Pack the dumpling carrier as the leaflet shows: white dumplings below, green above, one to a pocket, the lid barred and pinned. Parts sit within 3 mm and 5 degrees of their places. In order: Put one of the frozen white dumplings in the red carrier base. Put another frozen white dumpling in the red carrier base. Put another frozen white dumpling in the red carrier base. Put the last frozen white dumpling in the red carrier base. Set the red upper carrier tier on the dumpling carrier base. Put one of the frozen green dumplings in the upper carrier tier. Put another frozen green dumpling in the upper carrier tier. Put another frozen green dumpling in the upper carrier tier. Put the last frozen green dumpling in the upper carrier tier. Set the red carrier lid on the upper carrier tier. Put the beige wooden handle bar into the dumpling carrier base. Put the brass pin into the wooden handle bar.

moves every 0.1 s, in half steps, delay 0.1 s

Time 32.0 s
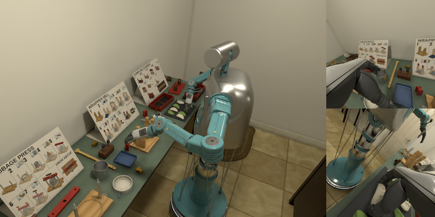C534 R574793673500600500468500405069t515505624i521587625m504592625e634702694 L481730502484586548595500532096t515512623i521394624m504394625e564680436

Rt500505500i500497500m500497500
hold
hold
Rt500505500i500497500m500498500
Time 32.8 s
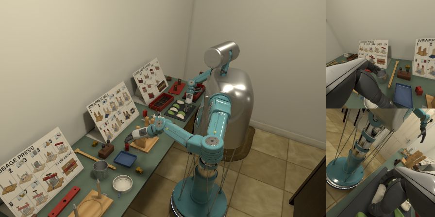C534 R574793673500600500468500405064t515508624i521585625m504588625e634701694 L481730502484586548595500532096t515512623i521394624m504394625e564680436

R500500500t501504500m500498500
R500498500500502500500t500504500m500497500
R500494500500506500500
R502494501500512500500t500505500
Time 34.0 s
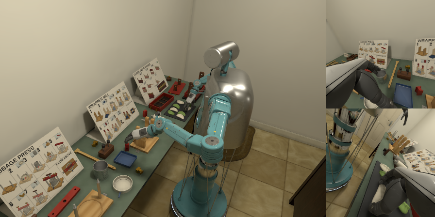C534 R577792674500600500429500430060t515510624i522583625m504587625e650703686 L481730502484586548595500532096t515512623i521394624m504394625e564680436

R504500502502540501500e547534445
R500500500500538500500e542538443
R497500496500538500500
R494500495500540500500e527522460
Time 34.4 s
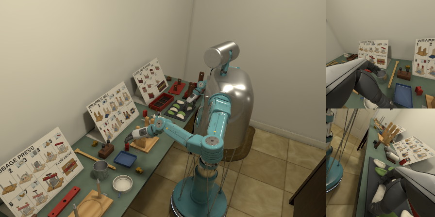C534 R577792674500600500412500453060t515510624i522583625m504587625e658710675 L481730502484586548595500532096t515512623i521394624m504394625e564680436

R494500495500540500500e523524458
R493498496500540500500
R493498496500540500500
R495500497500540500500
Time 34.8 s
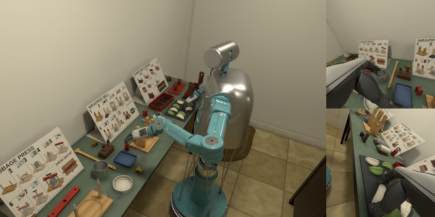C534 R576792673500600500403500477060t515510624i522583625m504587625e662714668 L481730502484586548595500532096t515512623i521394624m504394625e564680436

R496500496500540500500
R496500496502538501500
R494500495502536501500
R495502497500528500500
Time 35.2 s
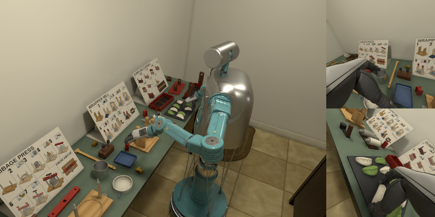C534 R575792673500600501400500509060t515510624i522583625m504587625e664725649 L481730502484586548595500532096t515512623i521394624m504394625e564680436

R496502498500520500500
R498502499500512500500t500502500i500499500m500499500
Rt499500500i500499500m500499500
Rt500499500i500501500m500501500
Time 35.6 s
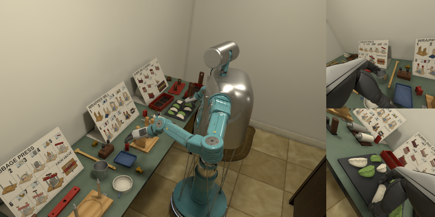C534 R574793672500600500403500522060t515510624i522583625m504588625e663729643 L481730502484586548595500532096t515512623i521394624m504394625e564680436

Rt500498500i500502500m500502500
Rt500498500i500503500m500503500
Rt500493500i500508500m500506500
Rt500493500i500508500
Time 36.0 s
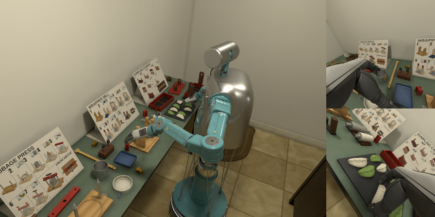C534 R574793672500600500403500523064t515508624i522584625m504589625e663729643 L481730502484586548595500532096t515512623i521394624m504394625e564680436

Rm500502500
hold
hold
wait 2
R500486500
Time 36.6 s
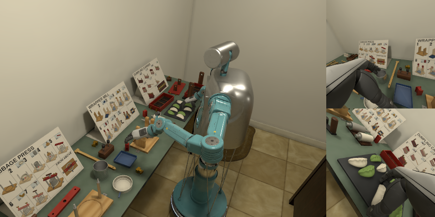C534 R574793672500600500403500523076t515502624i522592625m504593625e663729643 L481730502484586548595500532096t515512623i521394624m504394625e564680436

R500468500
R497450501
R489440499501496498500
R462446495505482498500
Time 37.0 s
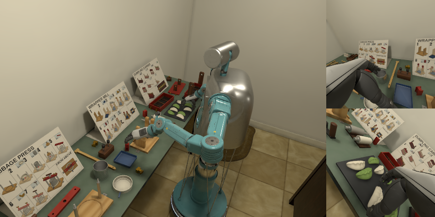C534 R574787672500600500403500523076t515502624i522592625m504593625e664727644 L481730502484586548595500532096t515512623i521394624m504394625e564680436

R435460487512468499500
R416476476516454499500e437524573
R407490462520444501500
R411500449521438504500
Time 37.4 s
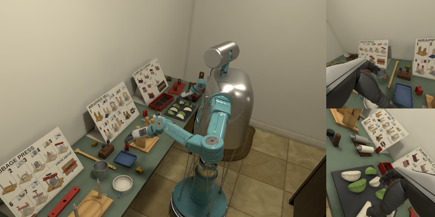C534 R562778670500600508400500501076t515502624i522592625m504593625e657729656 L481730503484586548595500532096t515512623i521394624m504394625e564680436

R422504441521436506500
R434504431522436509500
R441504426521436511500
R450502421518434513500
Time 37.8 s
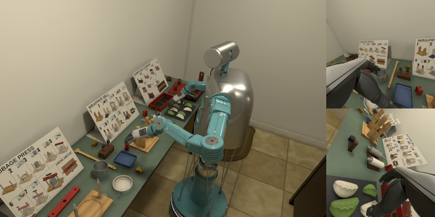C534 R543778656487596524413500452076t515502624i522592625m504593625e637732672 L481730503484586548595500532096t515512623i521394624m504394625e564680436

R455502420515434514500
R462500416513436518500e446504518
R467496414513436520500e449506513
R471494410510434521500e447504512
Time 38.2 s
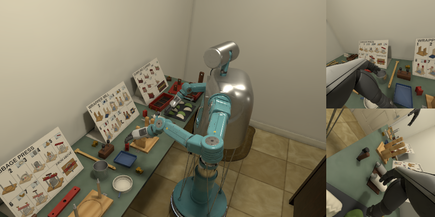C534 R534778642468591525440501420076t515502624i522592625m504593625e628733676 L481730503484586548595500532096t515512623i521394624m504394625e564680436

R475492407507436521500e442506509
R478488406503440521500e444508501
R483486409502446519500
R489486423499458515500
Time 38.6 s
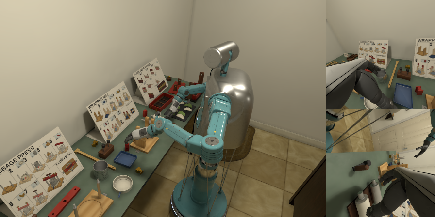C534 R527776622446583511481501402076t515502624i522592625m504593625e616734677 L481730503484586548595500532096t515512623i521394624m504394625e564680436

R494490441499470511500
R498494468500484504500
hold
hold
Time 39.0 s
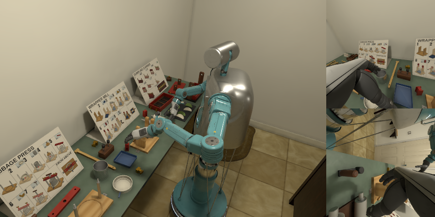C534 R525774609438579498505501400076t515502624i522592625m504593625e609736675 L481730502484586548595500532096t515512623i521394624m504394625e564680436

hold
hold
B498494496
B494482488
R501500503 B489469479
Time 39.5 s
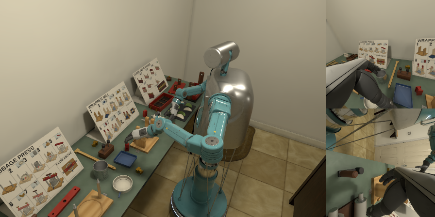C534 R526774609439579498504501400076t515502624i522592625m504593625e609736676 L481730503485586548595500531096t515512623i521394624m504394625e564680437

B485458472
B482450467
B480445464
B479443462
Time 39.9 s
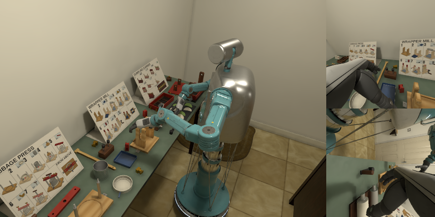C534 R542774635439579504495501400076t515502624i522592625m504593625e635736696 L487730534489586549598500522096t515512623i521394624m504394625e564680463

B479443462
B480446464
B483453468
B486462474
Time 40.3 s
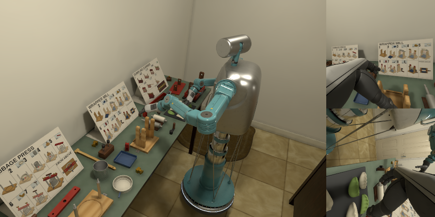C534 R565774665439579510484500401076t515502624i522592625m504593625e663736714 L499730571495587550599500511096t515512623i521394624m504394625e566680490

R496500498500500500500 B490472481
B494484489
hold
R497500496
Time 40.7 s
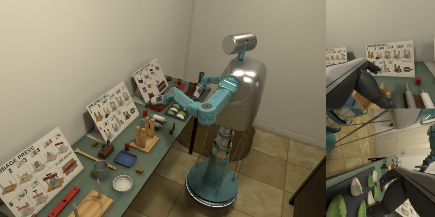C534 R576774677440579513479500402076t515502624i522592625m504593625e673736719 L506729586497587550600500506096t515512623i521394624m504394625e568680500

hold
hold
hold
hold
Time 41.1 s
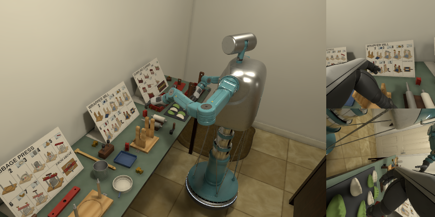C534 R575774676440579513479500402076t515502624i522592625m504593625e673736719 L505730585497586550600500506096t515512623i521394624m504394625e568680499

hold
hold
hold
Ri499501500m500499500
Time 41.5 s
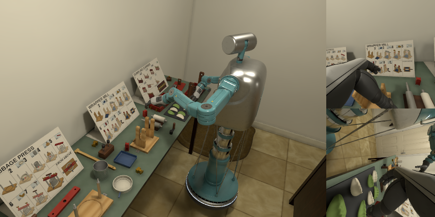C534 R575774676440579513479500402076t515502624i522592625m504593625e673736719 L505730585497586550600500506096t515512623i521394624m504394625e568680499

Rt500497500i498503500m500490499
Rt500493500i496508500m501469487
Rt500489500i495509500m502454464
Rt501489499i496508499m502463455
